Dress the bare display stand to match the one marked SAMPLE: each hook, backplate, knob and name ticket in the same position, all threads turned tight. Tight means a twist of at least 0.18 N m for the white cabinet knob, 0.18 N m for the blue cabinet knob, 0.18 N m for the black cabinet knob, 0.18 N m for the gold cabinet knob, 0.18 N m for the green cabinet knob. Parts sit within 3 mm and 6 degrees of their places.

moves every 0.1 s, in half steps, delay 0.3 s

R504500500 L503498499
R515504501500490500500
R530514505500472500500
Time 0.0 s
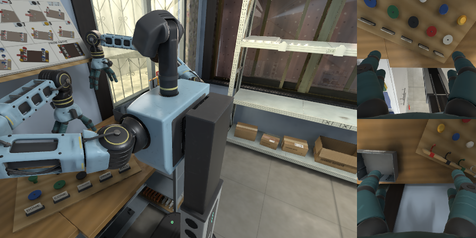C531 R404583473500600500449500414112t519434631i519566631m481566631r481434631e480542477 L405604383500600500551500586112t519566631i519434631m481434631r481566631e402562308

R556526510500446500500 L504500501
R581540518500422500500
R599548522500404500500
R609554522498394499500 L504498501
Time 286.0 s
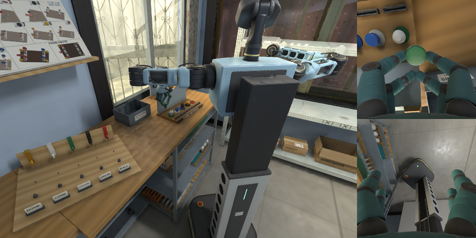C531 R650603526500600500581500441112t519434631i519566631m481566631r481434631e708558476 L482637529501600500429500430028t518521630i519477631m481493627r481505626e460567457

B524456468
B521462471
B519468476
B516473480
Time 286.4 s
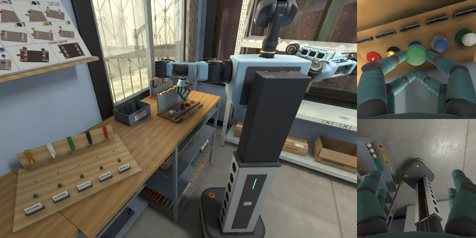C531 R683604532499600500573500432112t519434631i519566631m481566631r481434631e735558476 L517637556500600500421500439028t518521630i519477631m481493627r481505626e485567487

B512479485
B508486490
B504493495
hold
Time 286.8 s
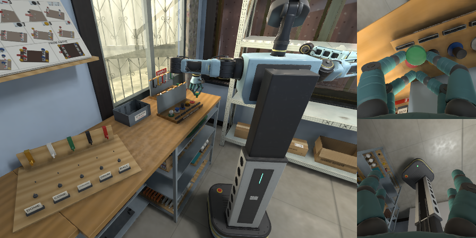C531 R705604535499600500568500427112t519434631i519566631m481566631r481434631e752558475 L540637571500600500416500445028t518521630i519477631m481493627r481505626e504567504

hold
hold
hold
hold
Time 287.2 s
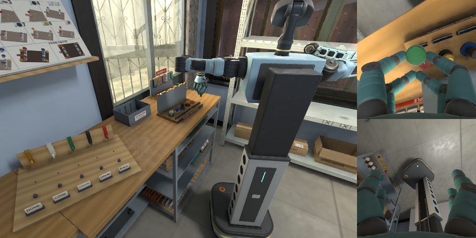C531 R710604535499600500567500425112t519434631i519566631m481566631r481434631e756558474 L547637574500600500415500447028t518521630i519477631m481493627r481505626e509567508

hold
hold
hold
hold
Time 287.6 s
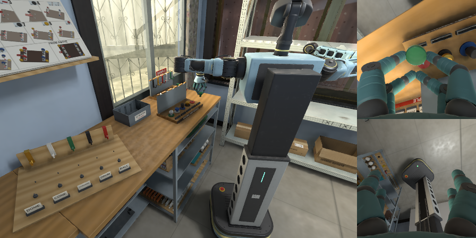C531 R710603535500600500567500425112t519434631i519566631m481566631r481434631e756558474 L546637574501600500415500447028t518521630i519477631m481493627r481505626e509567509

hold
hold
L488500510
L474504522
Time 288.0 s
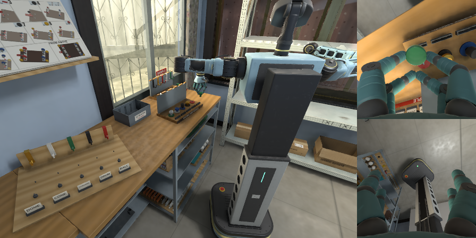C531 R710603535500600500567500425112t519434631i519566631m481566631r481434631e756558474 L546637574501600500415500447028t518521630i519477631m481493627r481505626e509567509

L455508541
L442510553
L433516560
L435522559501500503500
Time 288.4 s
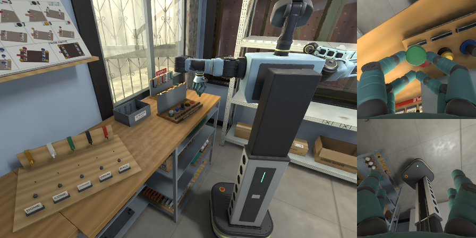C531 R710603535500600500567500425112t519434631i519566631m481566631r481434631e756558474 L544637576501600500415500447028t518521630i519477631m481493627r481505626e509567509

L451530544
L471534525
L488524510
hold
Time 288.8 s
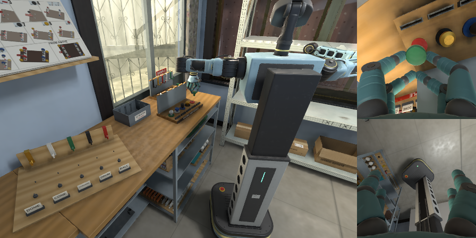C531 R710603535500600500567500425112t519434631i519566631m481566631r481434631e756558474 L533640586501600499415500447028t518521630i519477631m481493627r481505626e512569515

hold
hold
L504510489
L509522482
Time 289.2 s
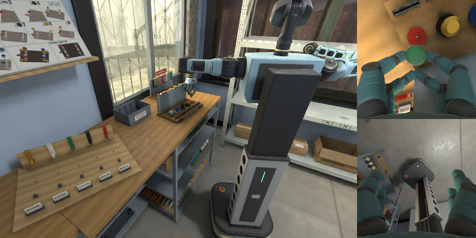C531 R710603535500600500567500425112t519434631i519566631m481566631r481434631e756558474 L529645590500600499415500447028t518521630i519477631m481493627r481505626e515571517

L510530478
L511530481503500499500
L508526486
L503520493
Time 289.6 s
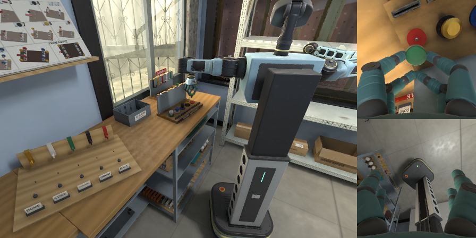C531 R710603535500600500567500425112t519434631i519566631m481566631r481434631e756558474 L530647589500600500415500447028t518521630i519477631m481493627r481505626e514571517

L500516496
L501514498
L501510498
hold
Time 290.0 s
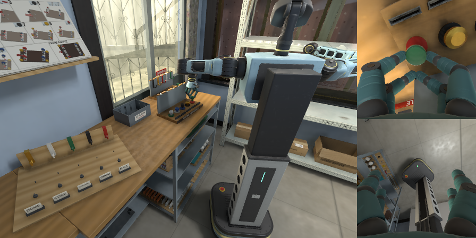C531 R710603535500600500567500425112t519434631i519566631m481566631r481434631e756558474 L531652586500600501415500447028t518521630i519477631m481493627r481505626e514572515

Li500521492r500495498
hold
hold
L508502501499548502500
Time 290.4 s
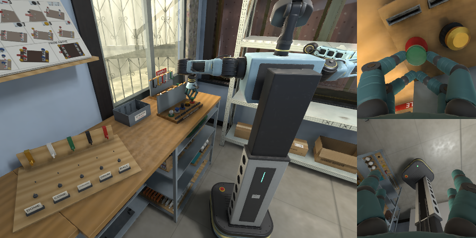C531 R710603535500600500567500425112t519434631i519566631m481566631r481434631e756558474 L531654586500600501415501447028t518521630i519478631m481493627r481505626e514573516

L516502504499598502500
L521502501499632502500
L522502498500642500500e505496508
L522502493500644500500
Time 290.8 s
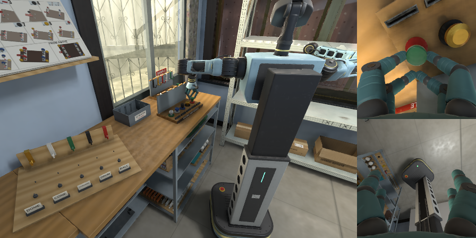C531 R710603535500600500567500425112t519434631i519566631m481566631r481434631e756558474 L532654587500600501408500460027t518522630i519478630m481493627r481505626e514573516

L519502488500644500500
L516502485500642500500
L513502482500642500500
L510504480500642500500
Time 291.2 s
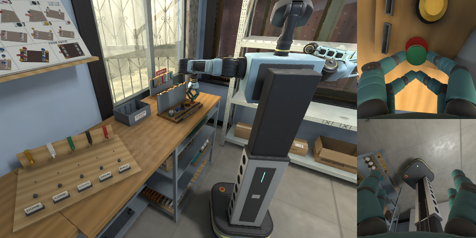C531 R710603535500600500567500425112t519434631i519566631m481566631r481434631e756558474 L536654587500600500411500545027t518522630i519478630m481493627r481505626e515573517

L504504478502644501500
L500502477502644501500e490492488
L496502477500644500500
L491504479500644500500
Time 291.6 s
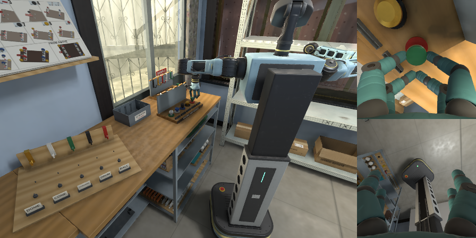C531 R710603535500600500567500425112t519434631i519566631m481566631r481434631e756558474 L538654584500600500477500597027t518521630i519478630m481493627r481505626e514573516

L487502482500642500500
L484502485500642500500
L480502490500644500500
L479502494500644500500
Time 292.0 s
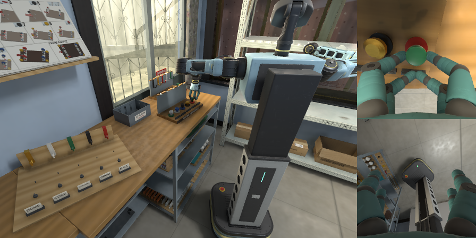C531 R710603535500600500567500425112t519434631i519566631m481566631r481434631e756558474 L537654580500600501562500579027t518521630i519478630m481493627r481505626e512571513

L479504499500644500500
L480504503500644500500e500494500
L480502507499644502500
L482502513499642502500
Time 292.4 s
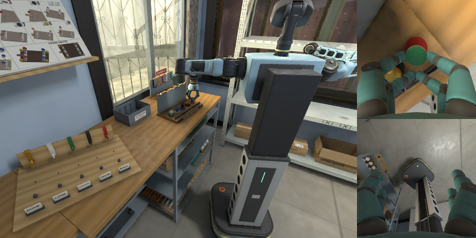C531 R710603535500600500567500425112t519434631i519566631m481566631r481434631e756558474 L534654578500600501600500502027t518521630i519478630m481493627r481505626e510571511

L487502517499642502500
L491502518499644502500
L495502519499636502500
L500502513500594500500
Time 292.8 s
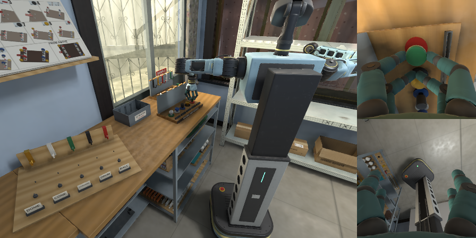C531 R710603535500600500567500425112t519434631i519566631m481566631r481434631e756558475 L530654580500600501565501424027t518521630i519478630m481493627r481505626e510571511

L502502507500546500500
L502502501
hold
hold
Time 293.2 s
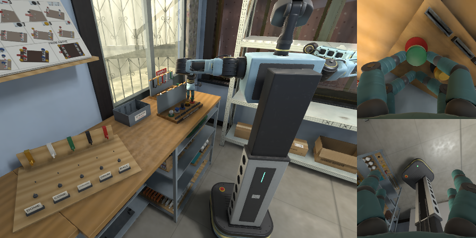C531 R710603535500600500567500425112t519434631i519566631m481566631r481434631e756558474 L529654583500600501499501400027t518521630i519478630m481493627r481505626e512571513

Lt500490497i500516495m500504498r500496498
L503502499499496502500t500497499i500505498m500501499r500499499
L505502498499492502500t500501500i500499500m500499500r500501500
L506502496500480500500t500503500i500497500m500497500r500503500
L507502492500442500500t500505500i500495500m500495500r500505500
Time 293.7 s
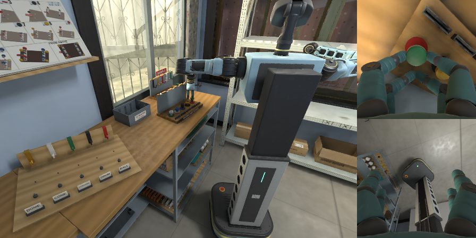C531 R710603535500600500567500425112t519434631i519566631m481566631r481434631e756558474 L529654583500600501497501400028t518522630i519478630m481493627r481505626e512571513

L509500488500402500500t500506500i500494500m500487502r500515503
L510498485500374500500i500496501m500486504r500516504e496496494
L511498483500364500500t500500501i500500501m500487504r500514504e496494494
L512498485501362498500m500492502r500509502e496494494
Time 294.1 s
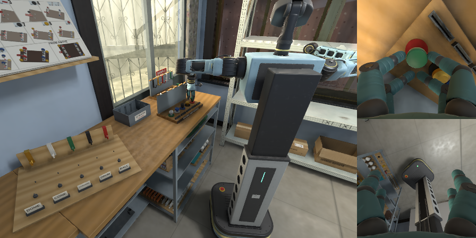C531 R710603535500600500567500425112t519434631i519566631m481566631r481434631e756558474 L530655582500600500519500402036t518526630i519474630m481489627r481509626e512572513

L513500488500362500500m500495501e499500497
L515500493500362500500r500503501e502500505
L517500496500362500500
L517498500500362500500
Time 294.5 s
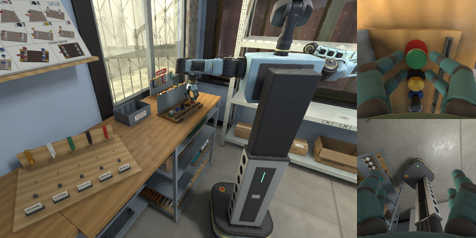C531 R710603535500600500567500425112t519434631i519566631m481566631r481434631e756558474 L532654580500600500586500449039t518528631i519473631m481475631r481524630e511571512

L516498502500362500500r500501500
L515498506500362500500
L512500509502362501500
L510500512503362499500
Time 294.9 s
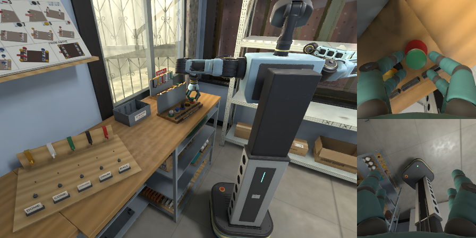C531 R710603535500600500567500425112t519434631i519566631m481566631r481434631e756558474 L535654580500600500595500532038t518527631i519473631m481474631r481527631e511571512

L508500514501362498500e510500514
L503498514501360498500
L499498515500360500500
L497498514500362500500
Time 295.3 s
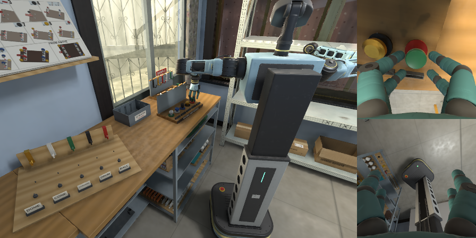C531 R710603535500600500567500425112t519434631i519566631m481566631r481434631e756558474 L537655581500600501537500593038t518527631i519473631m481474631r481527631e512572514

L493498512500362500500
L490498509500362500500
L486498508500362500500
L485500505500362500500e504498506
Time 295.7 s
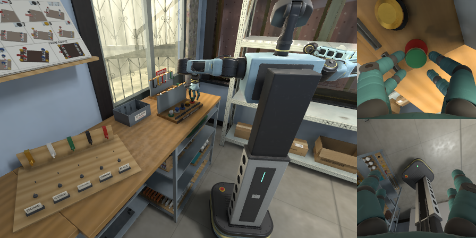C531 R710603535500600500567500425112t519434631i519566631m481566631r481434631e756558474 L537654585500600500453500588038t518527631i519473631m481474631r481527631e514572516

L484500503501362498500e501496503
L484498498501362498500
L482498496500362500500
L481498493500362500500
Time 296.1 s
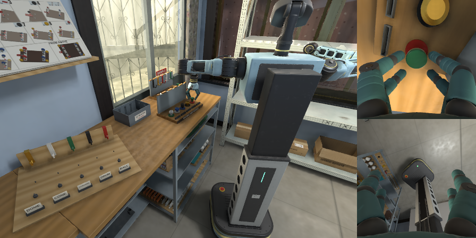C531 R710603535500600500567500425112t519434631i519566631m481566631r481434631e756558474 L534655586500600500402500521038t518527631i519473631m481474631r481527631e515573517

L481498495500370500500
L487498495500410500500
L493500497500456500500
hold
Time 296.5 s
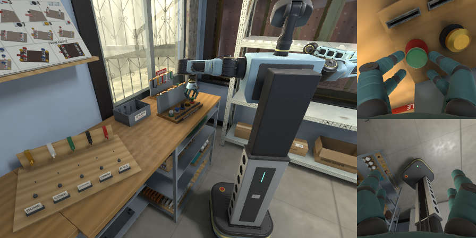C531 R710603535500600500567500425112t519434631i519566631m481566631r481434631e756558474 L531654586500600500420500439038t518527631i519473631m481474631r481527631e514573516

hold
hold
Lt500494500i500505500m500505500r500495500
hold
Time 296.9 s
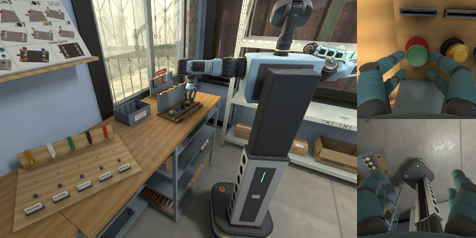C531 R710603535500600500567500425112t519434631i519566631m481566631r481434631e756558474 L530655586500600500441500419038t518527631i519473631m481474631r481527631e514573515

Lt500494500i500505500m500505500r500495500
Lt500500499i500505500m500504500r500495500
Lt500495498i500507498m500505498r500495498
Lt500488496i500517494m500514495r500486495
Lt500481494i500525490m500522491r500478491
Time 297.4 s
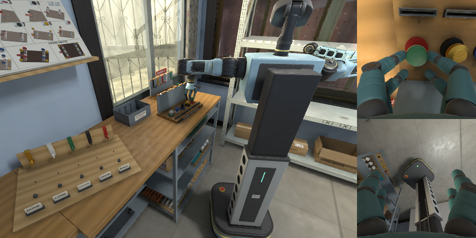C531 R710603535500600500567500425112t519434631i519566631m481566631r481434631e756558474 L530655585500600500441500419031t518523632i519476631m481478631r481522631e514573515

Lt500481493i500525489m500520491r500480491
L504498500500526500500t500480493i500526489m500514494r500486494
L511498506500572500500t500481493m500508496r500492496
L516498508500614500500t501482494m500508497r500493497
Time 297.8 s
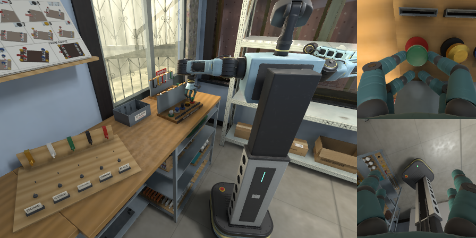C531 R710603535500600500567500425112t519434631i519566631m481566631r481434631e756558474 L530655586500600500441500419028t518522631i519478631m481493626r481507626e514573515

L521498508500634500500i500525490m500507497e510500512
L525498503500640500500t500483494i500524490m500506497r500494497e510494514
L524498498500640500500t500483495i500524491r500494498
L524496494502640501500t500484495i500523491m500505498r500495498
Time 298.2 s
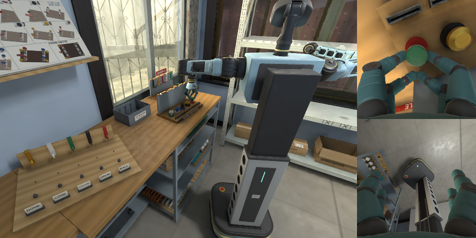C531 R709603535500600500567500425112t519434631i519566631m481566631r481434631e756558474 L531655587500600500411500455028t518522631i519478631m481494626r481506626e514573516

L521498489502640501500
L519498484500642500500t500485495i500522491m500504498r500496498
L516498480499642502500i500521492m500503498r500497498
L510498478499640502500t500486496i500520493m500502499r500498499
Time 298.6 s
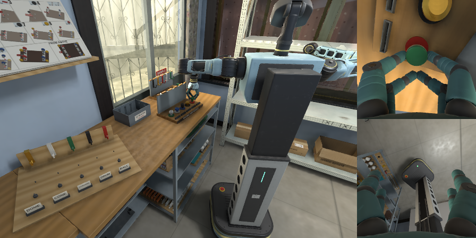C531 R710603535500600500567500425112t519434631i519566631m481566631r481434631e756558474 L536655587500600501408500540028t519522631i519478631m481494626r481507626e515573518

L507498477500640500500t500487496
L501498475500640500500
L497498475500640500500e490488488
L491498478500640500500
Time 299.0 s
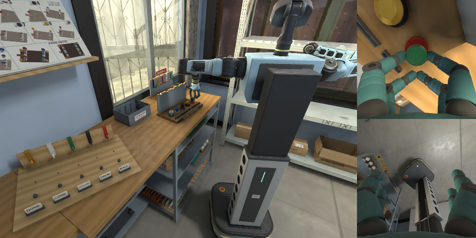C531 R710603535500600500567500425112t519434631i519566631m481566631r481434631e756558474 L538655584500600500472500596028t519522631i519478631m481494626r481507626e514573516

L486498480500642500500
L483498483500642500500i501519493m500502499r500498499
L479498488500642500500
L477498493500640500500
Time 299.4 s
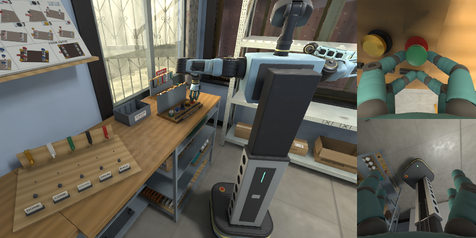C531 R710603535500600500567500425112t519434631i519566631m481566631r481434631e756558474 L538655580500600500556500583028t519522631i519478631m481494626r481507626e512571514

L477498498502640501500
L478498502502640501500
L478498507502640501500
L481498512500640500500e506496513
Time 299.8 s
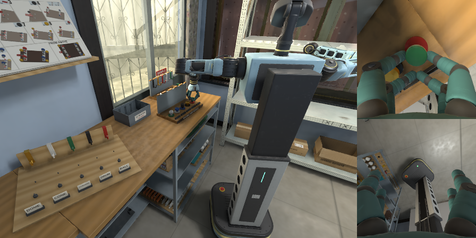C531 R710603535500600500567500425112t519434631i519566631m481566631r481434631e756558474 L534655578500600500600500509028t519522631i519477631m481494626r481507626e511571511

L485498518500642500500i501520492
L489498519500642500500i501520493
L494498521502642501500
L499498519502614501500i501520493
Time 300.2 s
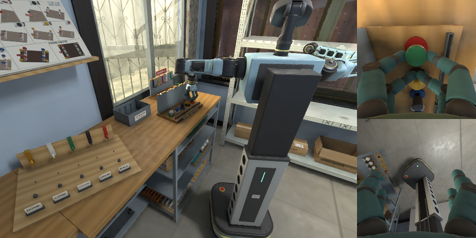C531 R709603535500600500567500425112t519434631i519566631m481566631r481434631e756558474 L530655579500600500570500429028t519522631i519478631m481494626r481507626e510571510

L502498511502566501500i501520493
L503498503500526500500i501520493
Li501521492m500503499r500497499
Li501521492
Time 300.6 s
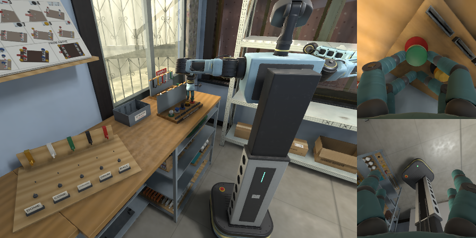C531 R709603535500600500567500425112t519434631i519566631m481566631r481434631e756558474 L529655583500600500499500400028t519522631i519478631m481494626r481507626e512571513

Li502521492
Lt500493498i501511497m500501499r500499499
L503498499502496501500t500499500i500499500m500500499r500500499
L503498497502492501500t500502500i500498500m500498500r500502500
L506498496500488500500t500504500i500496500m500496501r500504501
L508498495500462500500t500506500i500494500m500488503r500512503
